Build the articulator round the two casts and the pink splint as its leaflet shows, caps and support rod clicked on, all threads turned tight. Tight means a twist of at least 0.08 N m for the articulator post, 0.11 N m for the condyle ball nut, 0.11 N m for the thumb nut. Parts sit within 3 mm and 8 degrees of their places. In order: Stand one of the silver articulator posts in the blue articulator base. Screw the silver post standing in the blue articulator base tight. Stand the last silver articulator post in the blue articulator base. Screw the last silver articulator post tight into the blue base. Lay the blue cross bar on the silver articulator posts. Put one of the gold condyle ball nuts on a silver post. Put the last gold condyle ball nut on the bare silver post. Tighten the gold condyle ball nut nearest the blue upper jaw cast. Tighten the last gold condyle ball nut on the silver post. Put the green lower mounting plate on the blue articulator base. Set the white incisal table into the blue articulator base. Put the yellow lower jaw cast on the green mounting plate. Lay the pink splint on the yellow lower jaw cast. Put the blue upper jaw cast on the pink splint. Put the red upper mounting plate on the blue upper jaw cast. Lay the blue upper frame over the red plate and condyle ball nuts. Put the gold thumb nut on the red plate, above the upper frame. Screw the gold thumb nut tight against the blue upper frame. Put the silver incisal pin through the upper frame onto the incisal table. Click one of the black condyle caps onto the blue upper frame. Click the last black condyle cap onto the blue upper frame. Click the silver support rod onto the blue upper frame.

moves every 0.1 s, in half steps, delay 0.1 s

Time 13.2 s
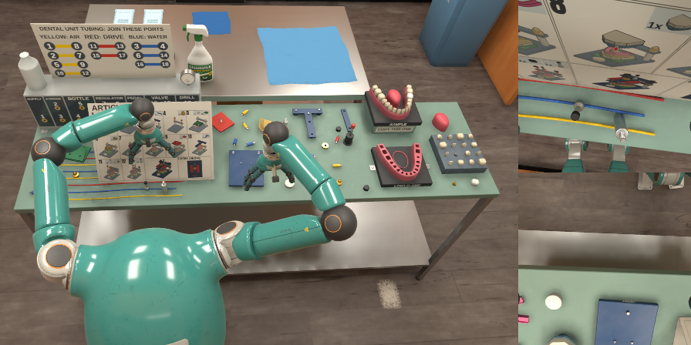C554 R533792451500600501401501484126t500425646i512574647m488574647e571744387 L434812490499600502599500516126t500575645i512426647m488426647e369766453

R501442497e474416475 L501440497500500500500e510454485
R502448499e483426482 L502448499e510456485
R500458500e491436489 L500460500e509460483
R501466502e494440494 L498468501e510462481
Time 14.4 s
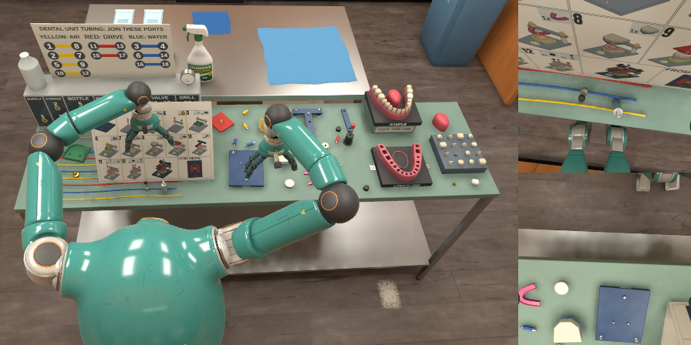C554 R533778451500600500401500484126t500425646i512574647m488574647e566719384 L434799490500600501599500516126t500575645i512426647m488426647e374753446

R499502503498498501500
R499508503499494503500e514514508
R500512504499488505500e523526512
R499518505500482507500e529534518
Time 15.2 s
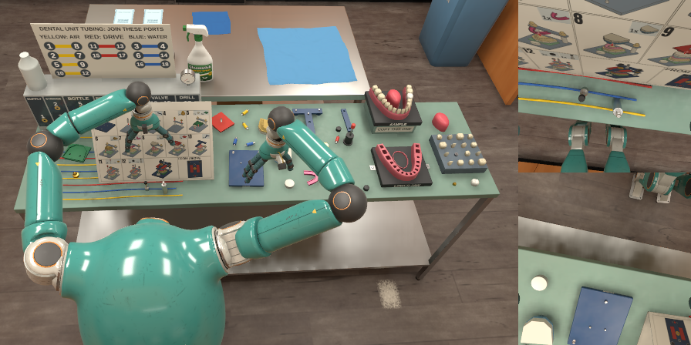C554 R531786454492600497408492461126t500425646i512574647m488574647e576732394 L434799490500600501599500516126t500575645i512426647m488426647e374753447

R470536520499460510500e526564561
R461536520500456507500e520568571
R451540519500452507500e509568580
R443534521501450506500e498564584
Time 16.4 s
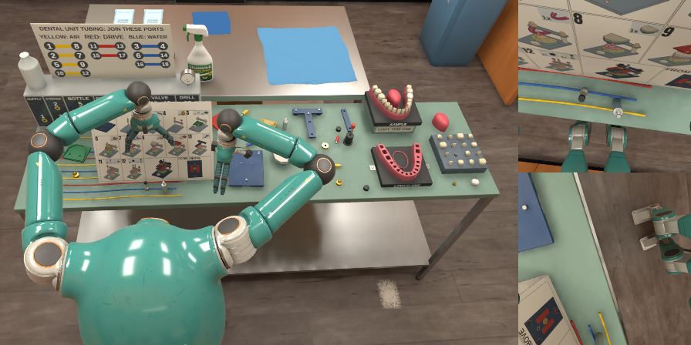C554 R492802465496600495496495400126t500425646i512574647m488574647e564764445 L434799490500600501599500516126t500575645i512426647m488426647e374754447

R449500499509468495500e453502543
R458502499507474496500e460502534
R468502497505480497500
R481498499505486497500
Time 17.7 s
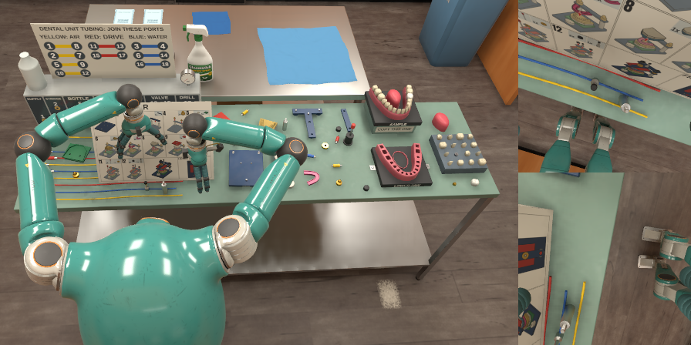C554 R472809468500600500538500408108t500437646i512562647m488562647e542767461 L425796482500600501588500548126t500575645i512426647m488426647e360751442

R404552525500444500500t500506500i500489500m500489500 L441478449498436501500
R406550521501446502500t500506500i500488500m500488500 L440478447498436501500
R412546520502448503500t500507500i500489500m500489500 L440480447500434500500
R429538517501458502500t500507500i500489500m500489500 L440480447500434500500
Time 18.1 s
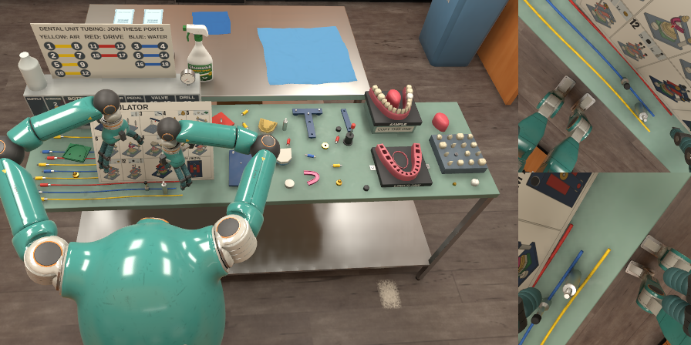C554 R449821474500600499576500435085t500445646i512547647m488547647e522774468 L410791470500600501550499587126t500575645i512426647m488426647e346747432

R451526512503472501500t500508500i500488500m500488500 L441480449498436501500
R475514505501486502500t500508500i500488500m500488500 L441480449497436499500
R492504502t500509500i500488500m500488500 L441478449497434499500
Rt500509500i500488500m500488500 L441478449498436501500
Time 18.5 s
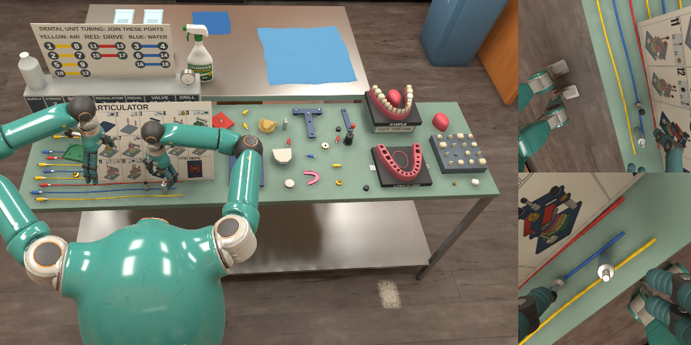C554 R442825476500600499584500445065t500453646i512535647m488535647e516776469 L399787460501600501510499599126t500575645i512426647m488426647e334743420

Rt500509500i500488500m500488500 L441480449498436501500
Rt500511500i500489500m500489500 L440480447498436501500e456482424
Rt500512500i500494500m500494500 L440480447498436501500
Rt500512500i500496500m500496500 L440480447498434501500
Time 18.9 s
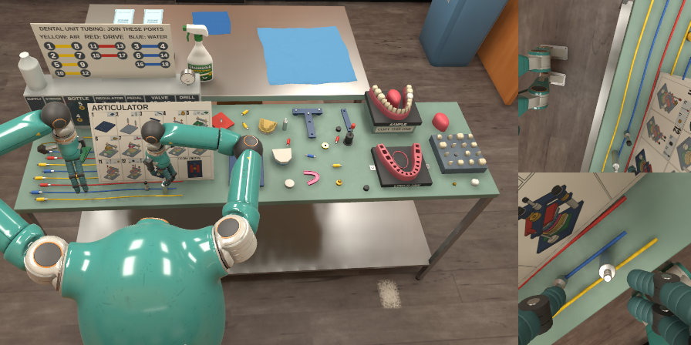C554 R442825476499600500584500445040t500465646i512522647m488522647e516776468 L385783449500600500463500593126t500575645i512426647m488426647e324740404

R500502500500498500500t500513500 L439482450498436501500
Rt500507498i500493498m500493498 L439480450500436500500
Rt500503500i500499500m500499500 L441478449500436500500
Rt500502500 L441478449498436501500
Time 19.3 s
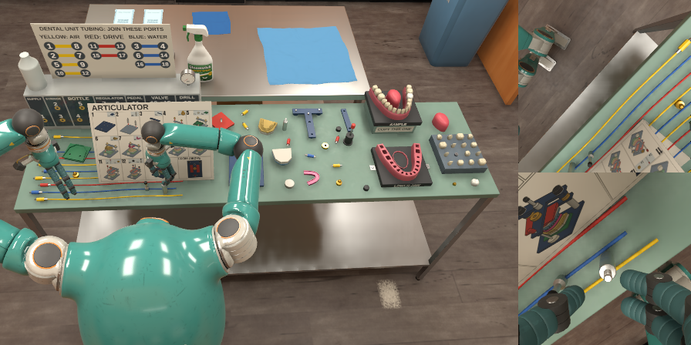C554 R442825476499600500584500446022t500478645i512517646m488517646e516776468 L371778436501600501420500560126t500575645i512426647m488426647e318740387

L441480449498436501500
Rt500502500 L448484454498444501500
L459486464498456501500
L476492479498474501500
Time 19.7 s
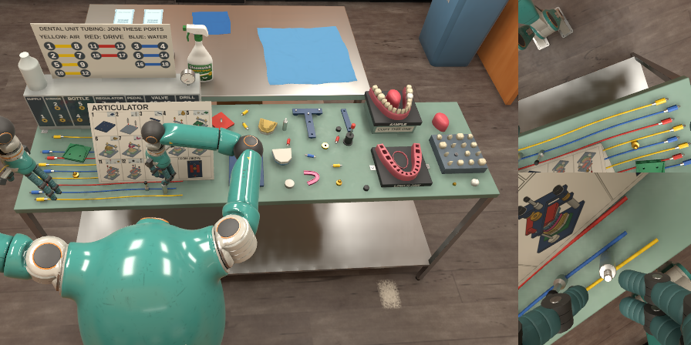C554 R442825476499600500584500446023t500479646i512519647m488519647e516776468 L360774428500600500403500526126t500575645i512426647m488426647e315742372

hold
hold
hold
R501516502502500499500
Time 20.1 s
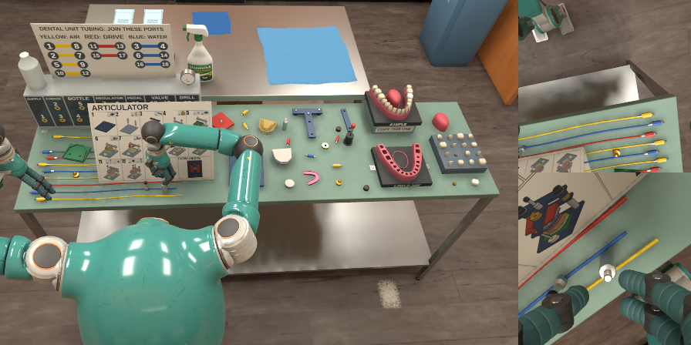C554 R442825476499600500584500446022t500479646i512519647m488519647e516776468 L358774426500600500402500519126t500575645i512426647m488426647e315742371

R504532502
R503540501
R501540502
R500540500
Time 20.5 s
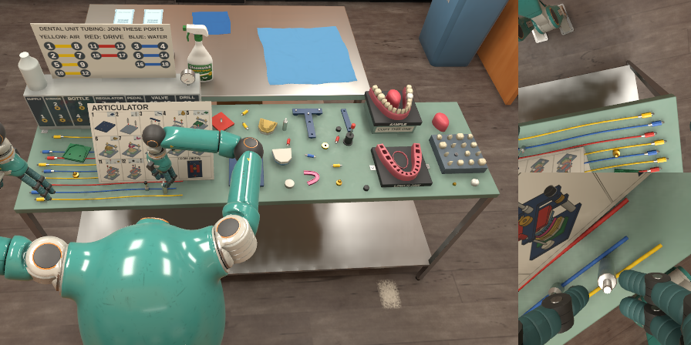C554 R443831476500600500584500446022t500479646i512519647m488519647e516780468 L358774426500600500402500519126t500575645i512426647m488426647e315742371

R500540500
R500536500
R500532500
R500520500
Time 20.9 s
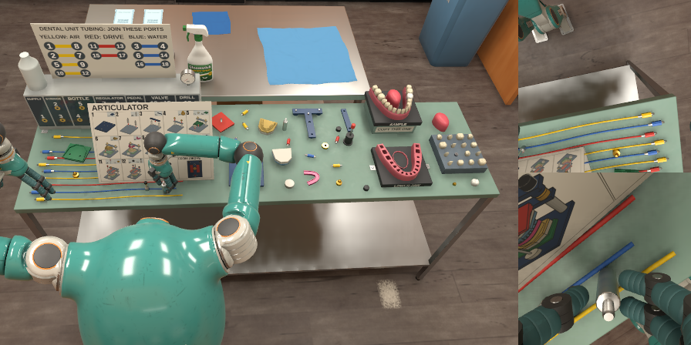C554 R443839476500600500584500446022t500479646i512519647m488519647e517784467 L358774426500600500402500519126t500575645i512426647m488426647e315742371

hold
hold
hold
Rt500505500i500495500m500495500
R500500500500502500500
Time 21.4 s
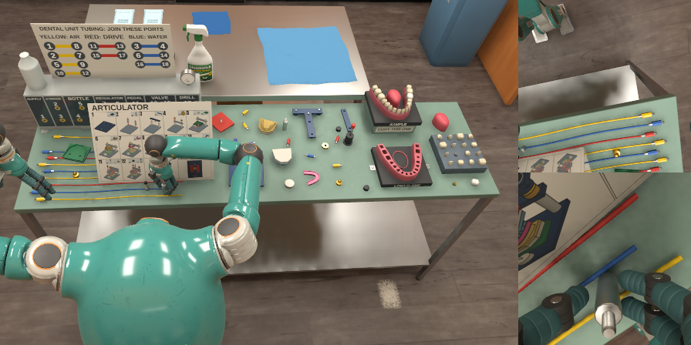C554 R443841476500600500584500446021t500480646i512518647m488518647e517785467 L358774426500600500402500519126t500575645i512426647m488426647e315742371

Rt500505500i500494500m500494500
R500500500500500500500t500505500i500495500m500495500
Rt500504499i500496499m500496499
Rt500509496i500493497m500492497
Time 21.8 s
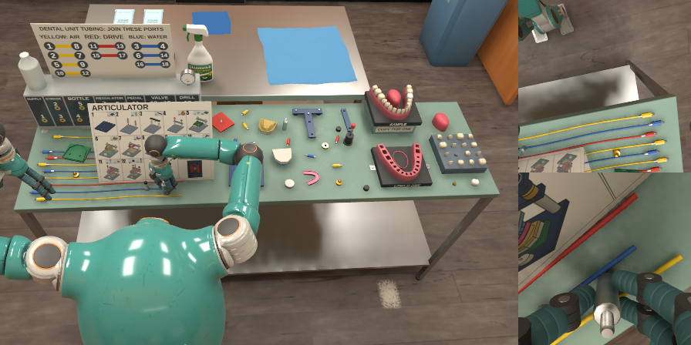C554 R443841476500600500584500445011t500485646i512513647m488513647e517785467 L358774426500600500402500519126t500575645i512426647m488426647e315742371

Rt500510495i500492496m500492496
R500496500t500510496m500491497
R500484500t500510496i500493497m500491496
R501470495500502500500t500511496i500492497m500490496
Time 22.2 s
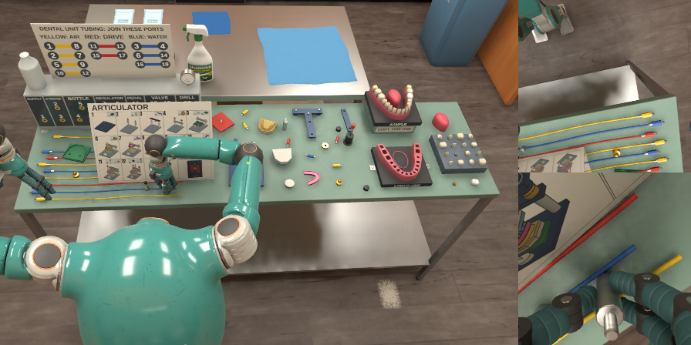C554 R443839476500600500584500445007t500487645i512511646m488512646e517784467 L358774426500600500402500519126t500575645i512426647m488426647e315742371

R508452470500518500500
R516442440500536500500t500512495m500489496
R523440420500550500500
R527444413497554499500t500513494i500491496m500488495
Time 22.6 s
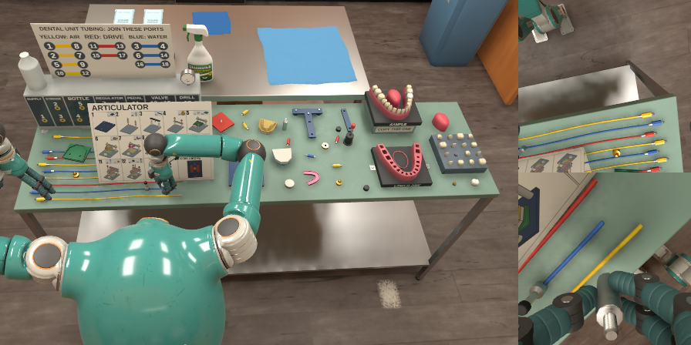C554 R446828465499600501569501427007t500487645i512511646m488512646e520779468 L358774426500600500402500519126t500575645i512426647m488426647e315742371

R521458428497546499500t500514494i500490496
R516472447499534498500t500513494 L498500501
R507486473499518498500
R502494492i500491497
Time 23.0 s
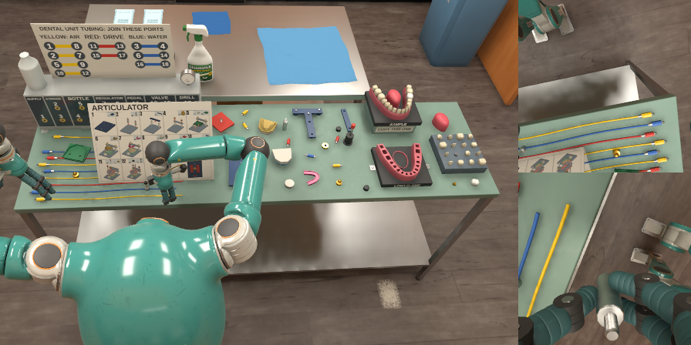C554 R449822453500600501548501412007t500488645i512511646m488512646e521776468 L358774426500600500402500519126t500575645i512426647m488426647e315742371

hold
hold
hold
Rt500512495 B501498500
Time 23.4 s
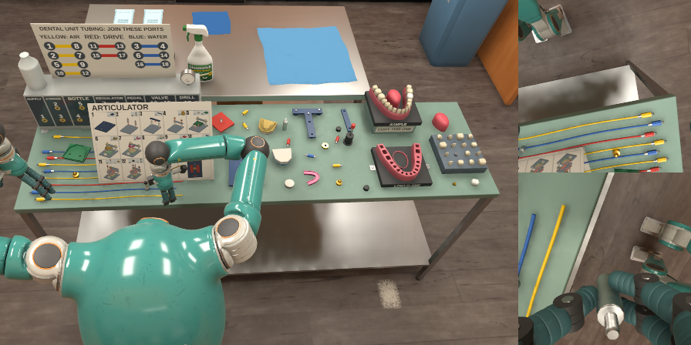C554 R449822453500600501548500412007t500488645i512511646m488512646e521776468 L358774426500600500402500519126t500575645i512426647m488426647e315742371

B503495500
Rt500511495i500492497m500489496 B505491500
B507487500
B510484500
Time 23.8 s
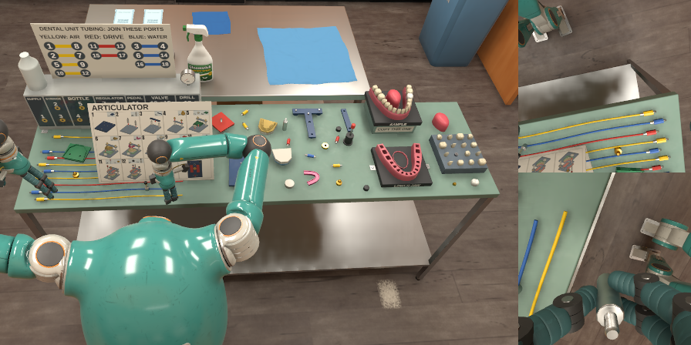C554 R452822456500600500548500412007t500488645i512511646m488512646e524776470 L361774428500600500402500519126t500575645i512426647m488426647e318742373

B512481500
B513477500
Rt500510496 B514474500
B516472500
